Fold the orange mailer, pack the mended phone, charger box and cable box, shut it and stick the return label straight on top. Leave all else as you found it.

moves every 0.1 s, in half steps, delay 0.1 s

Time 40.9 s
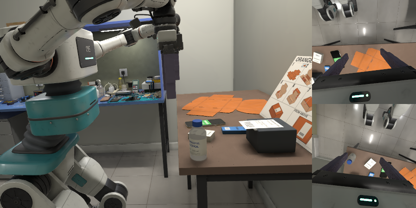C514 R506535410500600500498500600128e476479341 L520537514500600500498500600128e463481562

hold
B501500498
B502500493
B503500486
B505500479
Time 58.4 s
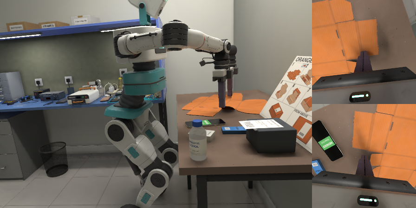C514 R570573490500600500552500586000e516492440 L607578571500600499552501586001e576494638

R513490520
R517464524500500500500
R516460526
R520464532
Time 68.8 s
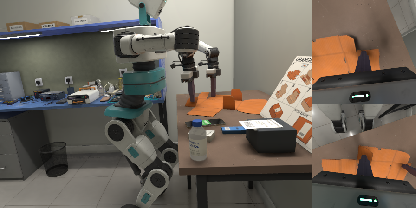C514 R545573537511598518551478583000e527496452 L585579584500600500552500586000e567493655

R506532510509500496500 L500494500
R503524504 L494486504
R500516500 L465490521
L440500535
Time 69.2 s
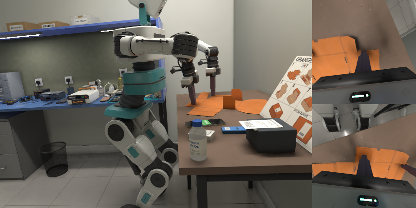C514 R546578539515596524550472582000e525501450 L584577585500600499552500586000e567493656

L451494518
L474482489
L486470475502500501500
L487466473
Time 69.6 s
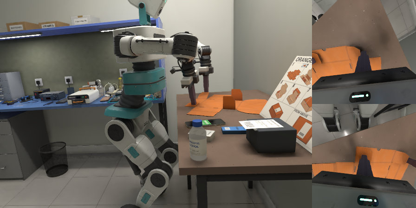C514 R546578539515596524550472582000e525501450 L574575587500600500552500586000e563493660

L482470469
L480476463
L475490456496500503500
L473502451491500504500
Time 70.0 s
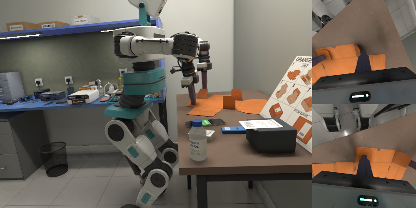C514 R546578539515596524550472582000e525501450 L571568581500600500552500586000e567490655

L472508453487500509500
L475510456483500512500
L478518462480500513500
L483528467479500512500
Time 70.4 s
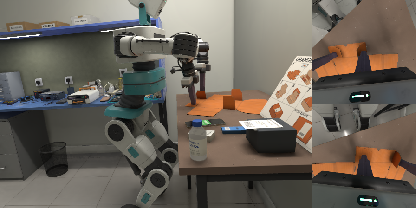C514 R546578539515596524550472582000e525501450 L565570571495599492551510585000e570492651

L487534476481500511500e490522515
L492536485484500510500e489516517
L496530491490500506500
R500514500 L497522496
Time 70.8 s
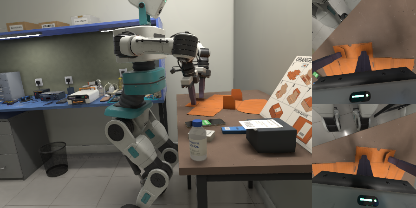C514 R546578539515596524550472582000e525501450 L562577565486596476550527582000e568497654

R500512500
R500506500 L500506500
R496486494493500505500 L504486506506500496500
R492466485487500509500 L509466513513500493500
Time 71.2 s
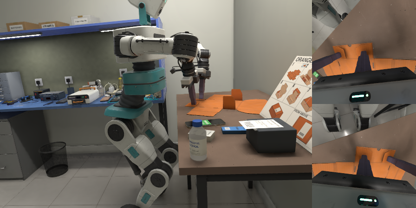C514 R546578539515596524550472582000e525501450 L561578565486596476550528582000e568497655

R483458471481500511500 L516456526519500489500
R475462461478500513500 L523462538522500487500
R470478452481500511500 L530478548519500489500
R469492445487500507500 L536492554513500493500
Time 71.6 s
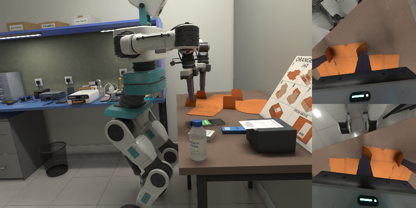C514 R542569532506599509552489585000e527493453 L566569572495599490551511585000e569492652

R478494428496500504500 L552494553
R491488415502500501540 L570490548500500500540
R504492411503500499540 L581492538499500502540
R515500411500500500540 L587500528500500500540
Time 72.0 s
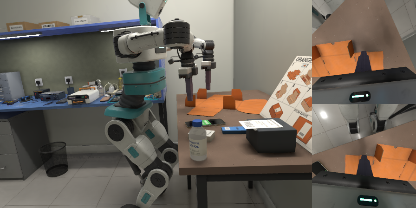C514 R538567516504600507552492585000e517491441 L579567583496600493551508585000e564491659

R524506411500500500540 L589506520500500500540e506494492
R528514418500500500540 L587514514500500500522
R525534436497500501529e466508479 L568532507
R519550458 L546550503
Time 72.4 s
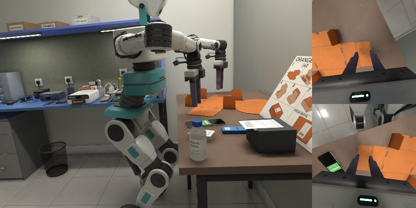C514 R543569497504600508552491585045e501492429 L598569587495600493551509585045e565491658

R511538479 L524540501
R504516491 L509518500
L503502499499500497500
L500500500
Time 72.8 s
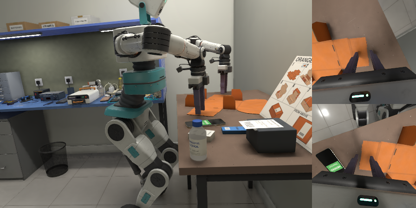C514 R545576493504600507552492585045e499495428 L602576587495600493551508585045e568493655

hold
hold
R499512502 L501512498
R501522503 L500522496
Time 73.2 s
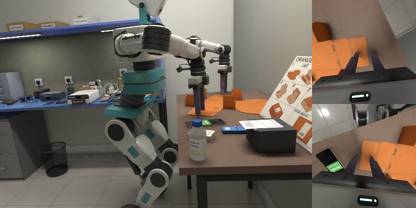C514 R545576493504600506552492585045e500495428 L602576587496600493551508585045e567493655

R505516507 L497516492
R509504513 L493504487
R509500518 L488500483
R511500519 L488500483
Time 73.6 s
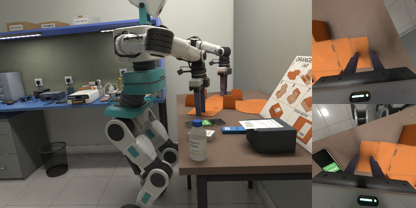C514 R547579495504600506552493585045e502496430 L601579585496600493551508585045e568494654

R509500513 L491500487
R507496513 L492496485
R508486511 L492486485
R507476513 L492476485
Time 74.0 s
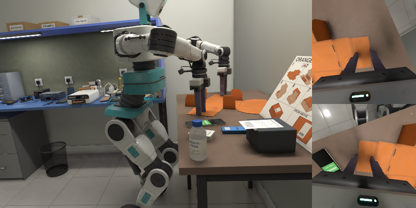C514 R547579495502600504552495585048e504496431 L601578585497600495551506586048e569494653

R512466517 L488468483
R513462522 L485466477
R519462529 L481466471
R521466535 L478468464
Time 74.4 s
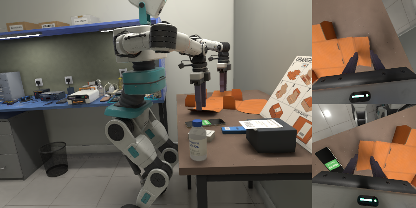C514 R548572497502600504552495585048e505493432 L600571583497600495551505586048e569492653

R526472542507500495507 L474476458
R525480539 L475484461
R506488510 L494490490
R486494475e462494477 L513496524
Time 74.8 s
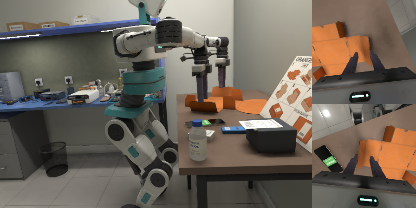C514 R551564503503600505552494585046e511490436 L596564577497600495551506586046e571489650

R483494471 L516494526
L507494513
R499498497
hold
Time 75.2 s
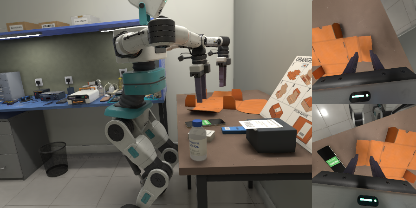C514 R549564499505600507552491585045e504489431 L599564581496600493551508585045e569490653

hold
hold
R494522486496498504515 L509522513504500497516
R487546473490498506500 L517544524509500496500
R491566482491500504500 L512566517510500494500
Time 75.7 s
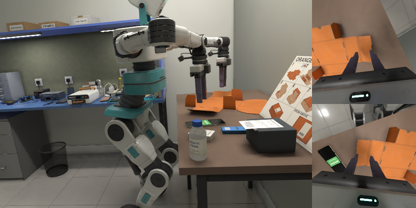C514 R549564498504600507552492585045e505490431 L599564582496600493552508585045e568490653

R497572496494500504500 L501572503507500495500e510516485
R504546509496500503500 L494546490504500497500
R508510515 L490510484
R511484519 L487486480
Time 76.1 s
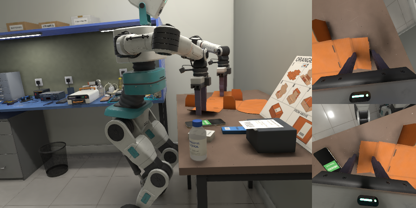C514 R547578496500600501552500586060e508495433 L601578584500600500552501586061e570494650

R512470517 L489472481
R515466523 L485468477
R517468529501500498460 L482472473500500500460
R521474535501500498460 L482476469499500502460
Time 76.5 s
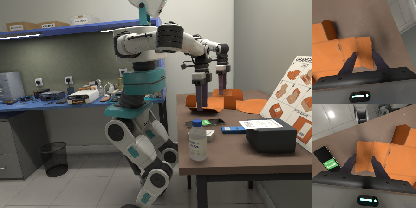C514 R549574499499600500552501586061e512493436 L599574581500600500551500586062e571492649

R522480533503500499460 L481482471499502502460
R512492517 L491494487497502501460
R499500497 L503500504497500501468
R496502496501500498460 L504502506
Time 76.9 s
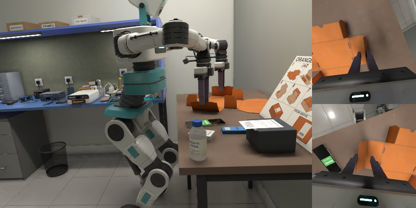C514 R553569504499600499552501586040e516491440 L595569575501600500552499586022e573490646

hold
hold
R499502497
hold
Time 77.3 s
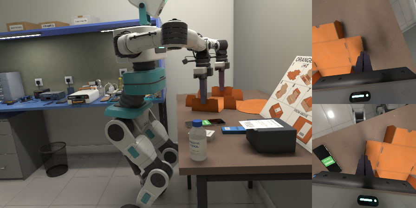C514 R552569504500600500552500586002e515491439 L596569576500600499552500586002e572490647

hold
R499486497 L501486503
R502470496 L499472502
R508468493500496500500 L493468496502496501500
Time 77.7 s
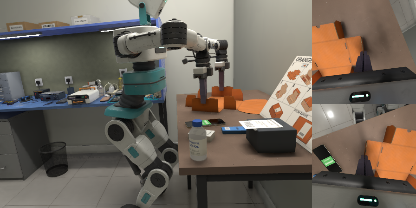C514 R552568504500600500552500586001e515491439 L596568576500600499552501586002e572490647

R515474487500492500500 L487474491503490499500
R524468492498490499500e505478507 L480468481503490499500
R529458501500490500500e510474512 L477458471500490500500
R531456513501488498500e514476516 L470456461496490503500
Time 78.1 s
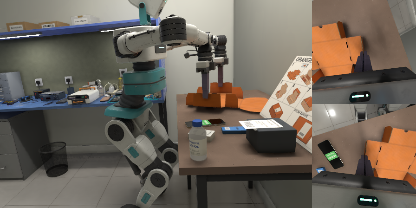C514 R555561501499600499547501588001e515487439 L593561574501600501546499589002e572487646

R532460521503488499500 L470460454496490503500
R537466529504488497500 L466466443496490503500e512474457
R535474533504490497500 L469472437497490501500e513474451
R528484521503490499500 L474484454497488501500e510488462
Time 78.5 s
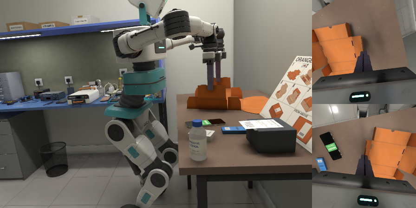C514 R562552505499600499539501592001e519483444 L587553565501600501538499592002e575482638

R517498497501490498500 L486498479496490503500
R501518467501494498500 L503518517
R485536445501498498538 L514536549497498501538
R482548446 L516544553
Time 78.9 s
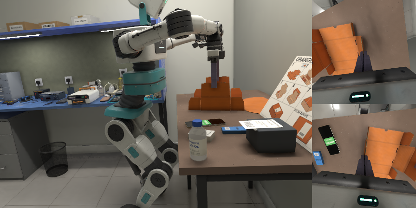C514 R566551505499600499532501595001e520483445 L584551560500600500532500595002e576481635

R486556462 L516542539
R494532481 L508526520
R496508494 L503504508
R498480495 L502480505
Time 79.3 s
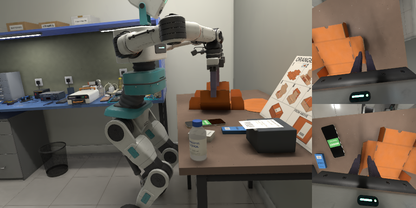C514 R562559495500600500531500595037e514487438 L587560569500600499532501595025e573486644

R497462492 L503460508
R496458489 L504454511
R491464496501500498495 L498460508501500498495
R474486530497500492500 L468482493496500489500
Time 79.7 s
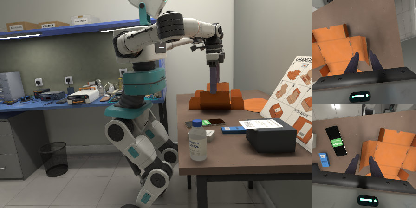C514 R562553493500600500532500595039e512485437 L588553571500600499532501595040e572483645

R452508565495500484500e512486513 L436504477495500479500
R443514583492500480500e525484521 L421514470493500474500
R443518583494500481500e539486537 L419514469490500475500
R451534576495500482500 L419514469489500477500e514484458
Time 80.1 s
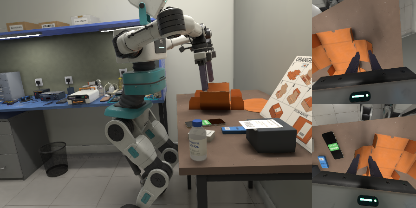C514 R553552505511599496532501595034e514481440 L576552567514599496531499595035e572481645

R459552560496500485500 L426512470491500478500
R477574533498500490500 L453506481
R492586512 L485502495499500497500
R499560502
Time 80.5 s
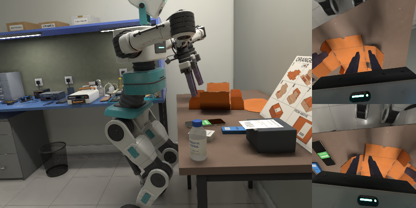C514 R544564518523597492532500595034e524484449 L561554561530595490532500595035e576478634

R500524500
L500500500499500502500
R501500498
hold
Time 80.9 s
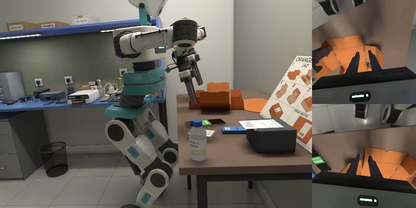C514 R544572518523597492532500595034e526490450 L561554562529595490532500595035e575478634

hold
R502500496500500500465 L500500496
R504500493 L501500494
hold
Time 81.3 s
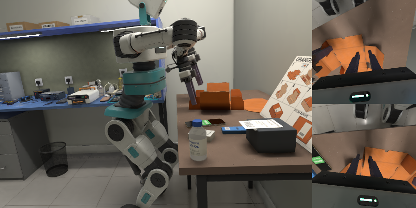C514 R544572518523597493532500595034e525489450 L561554561529595490532501595035e576478634

L501500498
hold
hold
R497498501504500513500
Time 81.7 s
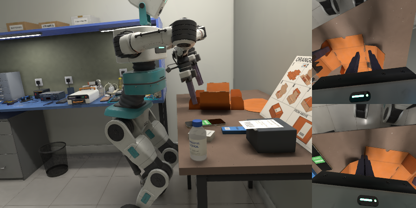C514 R544572517522597493532500595002e525489449 L561554561529595490532500595035e576478633

R492494503509500527500
R489494504511500532500
R489494504510500534500
R492494503512500535500
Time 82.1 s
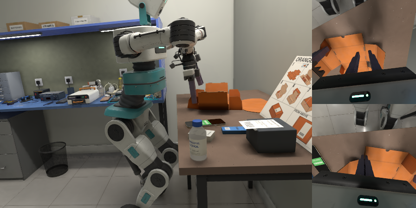C514 R544571517510599497532500595001e523490447 L561554561529595490532500595035e576478633

R493496501512500535500
R500498500512500535500
R507498499512500535500
R510498498512500535500
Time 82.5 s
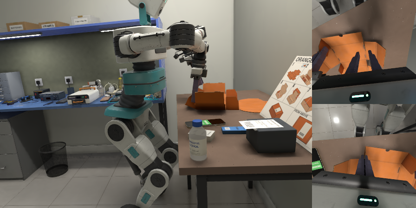C514 R542569518481598506531500595001e523493447 L561554561529595490532500595035e576478633

R511500496511500532500 L500504500
R511502496511500532500 L500520500
R512502495510500534500 L500536500
R511502496510500534500 L500542500
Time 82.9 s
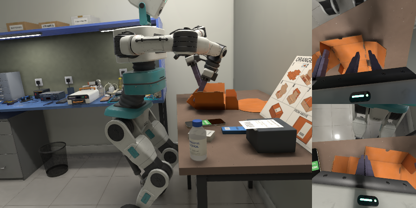C514 R545569517457589515531500595001e526499450 L561556561529595490532500595035e576480633

R511502496510500529500 L500544500
R505502498505500518500 L500542500
L500538500
L500524500
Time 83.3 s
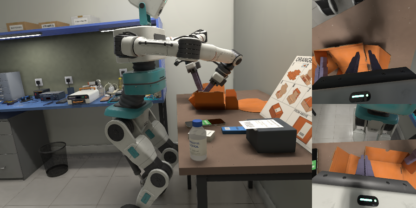C514 R547569517439577520531500595001e530504457 L561566561529595490532500595035e577486632

hold
hold
L500500500
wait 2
L500500500500498500465
L497500501
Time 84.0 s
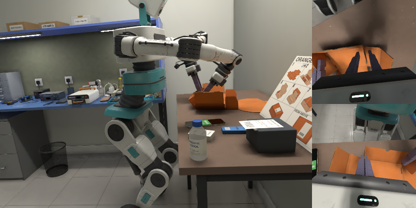C514 R547569516440577520531500595001e530504457 L561569561529595490532500595035e578488631

hold
L500500500
hold
R500500500501500503533
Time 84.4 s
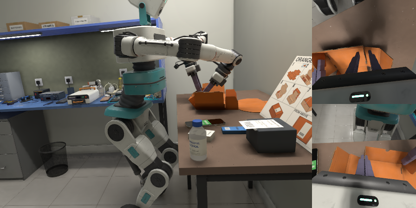C514 R547569516440577520531500595001e530504457 L561569561529595490531500595035e578488631

hold
hold
hold
hold
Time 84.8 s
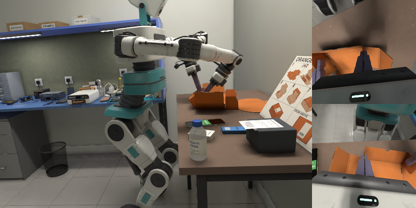C514 R547569516439577520531500595001e530504457 L561569561529595490531500595002e578488631

hold
R503494499501500498500 L500502500501500503500
R513462496498500490500e498466490 L504502500506500514500
R529432490495500484500 L508504497509500527500
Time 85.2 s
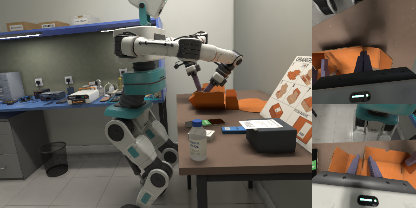C514 R547569516439577520531500595034e530504457 L561569561529595490531500595002e578488631

R551434483493500483500 L511504496511500532500
R570456477495500484500 L511506496511500532500
R585482473496500487500 L511506496511500532500
R591502469496500489500 L510506498511500532500e504506488
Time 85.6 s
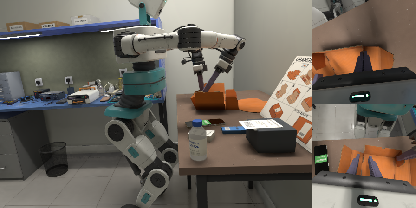C514 R558556513450585517531500595034e531494458 L563570560508600498531500595002e577488633

R594510469496500489500 L510508498511500532500e505510480
R591512469496500489500 L508508497511500532500e506514479
R577518476496500491500 L506508496509500527500
R563528480497500492500 L505506498508500524500
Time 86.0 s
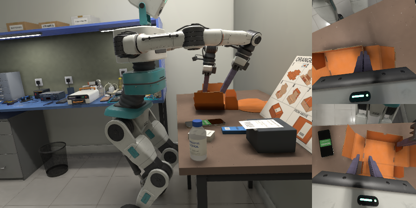C514 R578557506456589515532500595034e537493470 L566571559482598506531500595002e578490629

R548542484496500494500 L504506500506500519500
R527566491 L503504499504500511500
R508572497
R501546498499498497500
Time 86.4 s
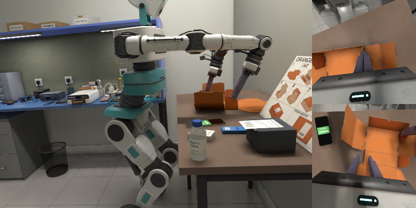C514 R588566503459590514532500595034e541499486 L567572559469595510531500595002e579493625

R502516501
R502504501
hold
hold
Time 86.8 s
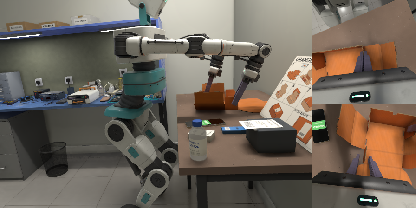C514 R588572503460591513531500595034e541502487 L566572559469595510531500595002e579493625

hold
R501500498500500500465
hold
hold
hold
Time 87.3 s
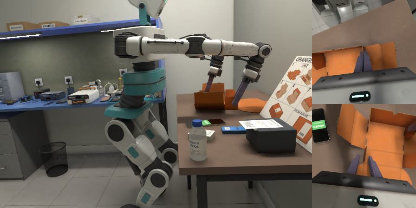C514 R588572503460591513531500595034e541502487 L566572559469595510531500595002e579493625

hold
hold
R500498500498500495500
R497496501496500487500
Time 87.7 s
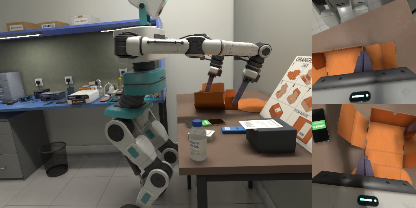C514 R588572502460591513531500595002e541502487 L566572559469595510531500595002e579493625

R496494500495500484500
R496494500495500484500
R495494502495500479500
R492492503492500471500
